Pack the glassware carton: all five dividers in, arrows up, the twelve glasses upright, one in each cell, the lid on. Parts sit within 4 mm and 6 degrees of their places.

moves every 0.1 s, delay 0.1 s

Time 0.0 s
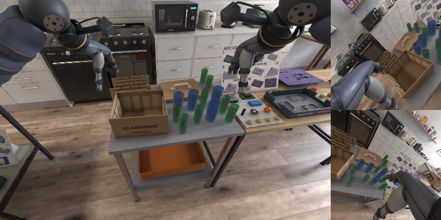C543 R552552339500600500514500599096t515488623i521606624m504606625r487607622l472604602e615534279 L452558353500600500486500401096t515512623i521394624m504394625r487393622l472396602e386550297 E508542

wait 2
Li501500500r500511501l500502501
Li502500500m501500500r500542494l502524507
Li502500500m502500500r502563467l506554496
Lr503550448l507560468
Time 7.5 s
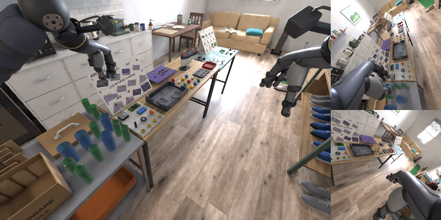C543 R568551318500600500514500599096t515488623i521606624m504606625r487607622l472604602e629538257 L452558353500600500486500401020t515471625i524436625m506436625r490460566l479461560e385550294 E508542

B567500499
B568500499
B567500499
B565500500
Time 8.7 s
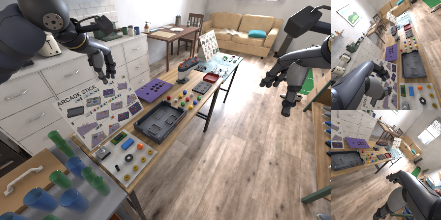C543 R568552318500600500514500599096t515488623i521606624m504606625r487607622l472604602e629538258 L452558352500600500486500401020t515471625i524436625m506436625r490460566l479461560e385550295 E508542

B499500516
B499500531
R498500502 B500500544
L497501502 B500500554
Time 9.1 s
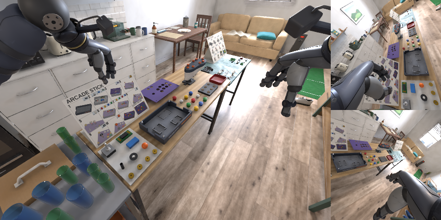C542 R568551319500600500514500599096t515488623i521606624m504606625r487607622l472604602e629538260 L452557353500600500486500401020t515471625i524436625m506436625r490460566l479461560e385550297 E508542

L497501501 B500500563
R498499499 B500500569
B500500574
B500500575
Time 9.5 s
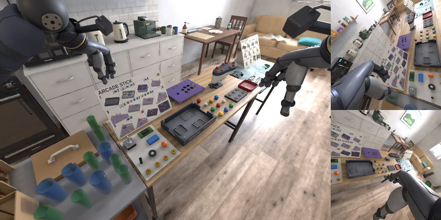C543 R567551319500600500514500599096t515488623i521606624m504606625r487607622l472604602e630538256 L451558352500600500486500401020t515471625i524436625m506436625r490460566l479461560e388550300 E508542

B500500575
L500500500 B500500571
B500500565
B500500556
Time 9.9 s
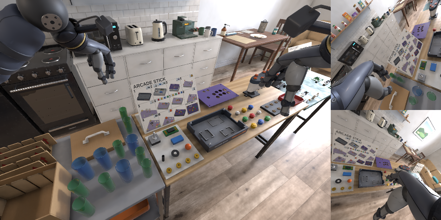C543 R567551319500600500514500599096t515488623i521606624m504606625r487607622l472604602e630537257 L451558352500600500486500401020t515471625i524436625m506436625r490460566l479461560e388550299 E508542

R501500499 B500500546
B500500534
L502500500 B500500521
R502500499 L503500501
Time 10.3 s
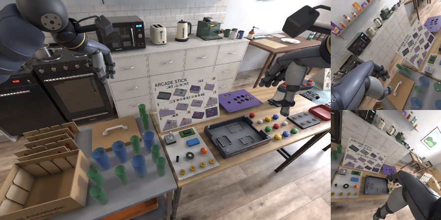C543 R567551319500600500514500599096t515488623i521606624m504606625r487607622l472604602e630538259 L451558352500600500486500401020t515471625i524436625m506436625r490460566l479461560e386550297 E508542

R503500499
hold
hold
hold
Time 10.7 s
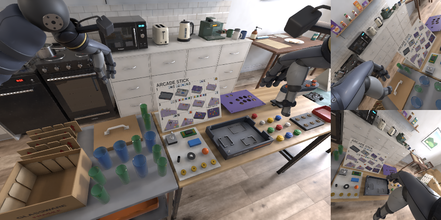C543 R568551318500600500514500599096t515488623i521606624m504606625r487607622l472604602e629538260 L452558353500600500486500401020t515471625i524436625m506436625r490460566l479461560e385550297 E508542

hold
E510500
E534500
E567500
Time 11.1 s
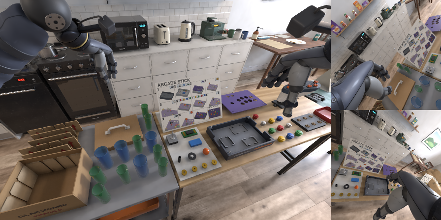C543 R570551317500600500516500599096t515488623i521606624m504606625r487607622l472604602e630538257 L454558354500600500484500401020t515471625i524436625m506436625r490460566l479461560e387550299 E509542

E599500
E620500
E625500
E613500
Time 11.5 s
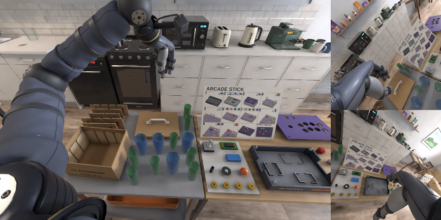C543 R600551281500600500554500584096t515488623i521606624m504606625r487607622l472604602e631538202 L509558361500600500445500416020t515471625i524436625m506436625r490460566l479461560e426550339 E533542

E585500
E550500
hold
hold
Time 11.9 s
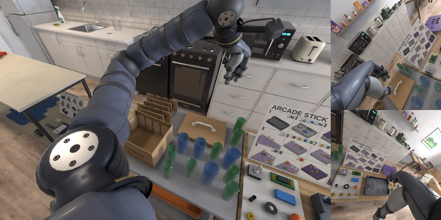C543 R613551243500600500580500560096t515488623i521606624m504606625r487607622l472604602e614538158 L555558350500600500420500440020t515471625i524436625m506436625r490460566l479461560e469550358 E553542

hold
hold
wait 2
L492506507500499500500
L483514514500497500500
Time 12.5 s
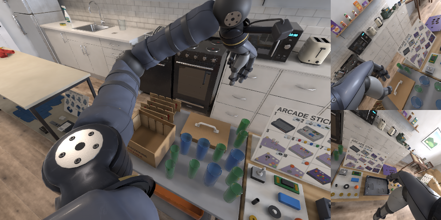C543 R613551242500600500581500559096t515488623i521606624m504606625r487607622l472604602e613538157 L557558349500600500419500442020t515471625i524436625m506436625r490460566l479461560e471550358 E554542

L474521522500495500500
L468526528500494500500
L465528530500494500500
L464528530500494500500
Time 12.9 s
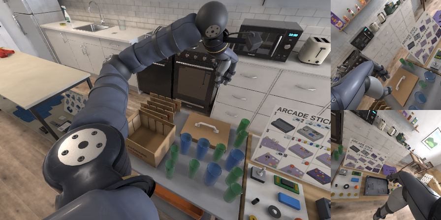C543 R613551242500600500581500559096t515488623i521606624m504606625r487607622l472604602e613538156 L547566358500600500423500436020t515471625i524436625m506436625r490460566l479461560e457554357 E554542

L465528530500494500500
L465529530500494500500
L465529530500494500500
L464529531500493500500
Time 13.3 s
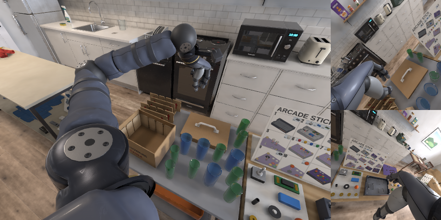C543 R613551242500600500581500559096t515488623i521606624m504606625r487607622l472604602e613538157 L532579371500600500429500430020t515471625i524436625m506436625r490460566l479461560e438555351 E554542

L464529531500493500500
L465529530500493500500
L465529530500494500500
L465529531501494500500
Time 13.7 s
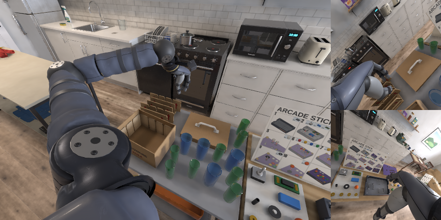C543 R613551242500600500581500559096t515488623i521606624m504606625r487607622l472604602e613538156 L517591384500600500436500423020t515471625i524436625m506436625r490460566l479461560e424552343 E554542

L465529531501493500500
L465529530500493500500e488499491
L465528530500494500500e492500493
L465528531500494500500
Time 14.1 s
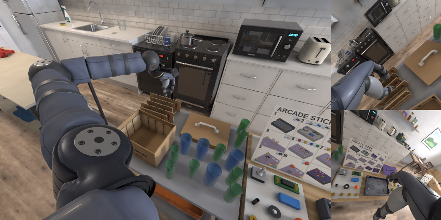C543 R613551242500600500581500559096t515488623i521606624m504606625r487607622l472604602e613538157 L501604398500600500444500417020t515471625i524436625m506436625r490460566l479461560e417550338 E554542

L464530530500493500500
L466529529501494500500
L471531525501495500500
L478534519501496500500
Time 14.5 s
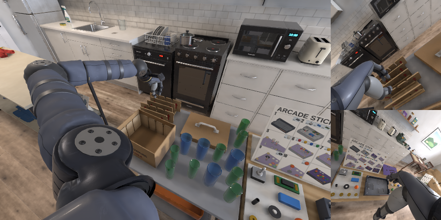C543 R613551242500600500581500559096t515488623i521606624m504606625r487607622l472604602e613538157 L486617411500600500452500412020t515471625i524436625m506436625r490460566l479461560e416549337 E554542

L487532511
L495526504500499500500
L499516501
L500507500
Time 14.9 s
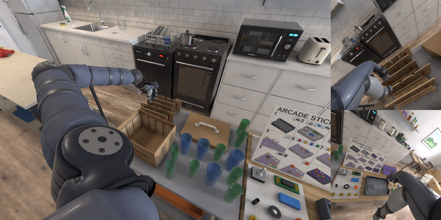C543 R613551242500600500581500559096t515488623i521606624m504606625r487607622l472604602e613538156 L479630416500600500455500411020t515471625i524436625m506436625r490460566l479461560e419551339 E554542

hold
hold
hold
L501512499
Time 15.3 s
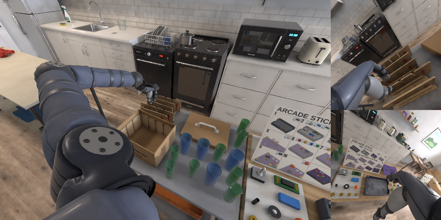C543 R613551242500600500581500559096t515488623i521606624m504606625r487607622l472604602e613538157 L479632416500600500455500411020t515471625i524436625m506436625r490460566l479461560e420552340 E554542

L502524499
L502529499
L500528500
L499519500
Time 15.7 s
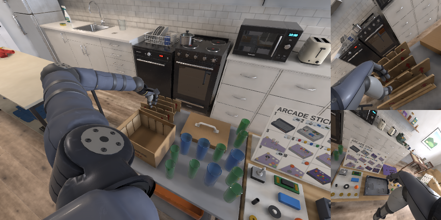C543 R613551242500600500581500559096t515488623i521606624m504606625r487607622l472604602e613538157 L480640416500600500455500411020t515471625i524436625m506436625r490460566l479461560e422554342 E554542

L500509500
L500503500
hold
hold
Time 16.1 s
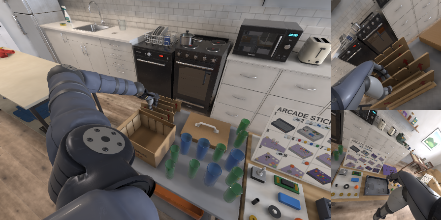C542 R613551242500600500581500559096t515488623i521606624m504606625r487607622l472604602e613538157 L480646416500600500455500411020t515471625i524436625m506436625r490460566l479461560e424555343 E554542

hold
hold
Lt500498500i500501500m501501500
Lt500494500i500505500m500504500
Lm500505500
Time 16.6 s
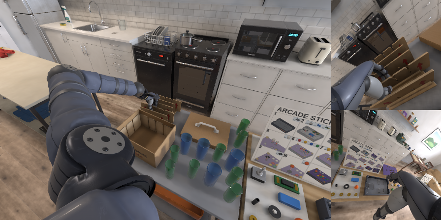C543 R613551242500600500581500559096t515488623i521606624m504606625r487607622l472604602e613538157 L480646416500600500455500411019t515471625i523436625m506437625r490460566l479461560e424555343 E554542

Lt500495500i500505500m500505500
Lt500495500i500505500m500505500
Lt500495500i500505500m500505500
Lt500495500i500505500m500505500
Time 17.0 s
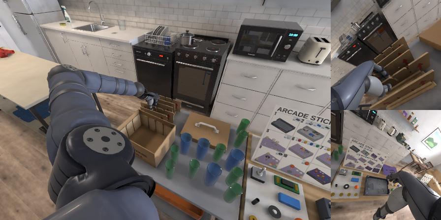C543 R613551242500600500581500559096t515488623i521606624m504606625r487607622l472604602e613538156 L480646416500600500455500411007t515464625i524442626m506443625r490460566l479461560e424555343 E554542

Lt500495500i500505500m500503500
Lt500497499i500501499m500502499l500500499
Lt501492497i499502499m500503498r500499498l500500498
Lt501491496i499502498r500500497l500500497
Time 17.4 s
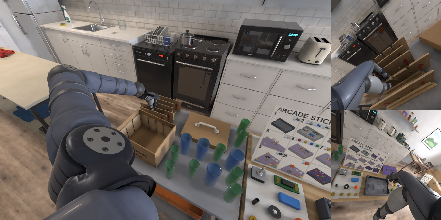C543 R613551242500600500581500559096t515488623i521606624m504606625r487607622l472604602e613538157 L480646416500600500455500411001t515462625i524446626m507446626r490460566l479461560e424555343 E554542

L500491500t501491497i499505499m499505498
L500479500r500500497l501500497
L500464500r500500497
L500453499
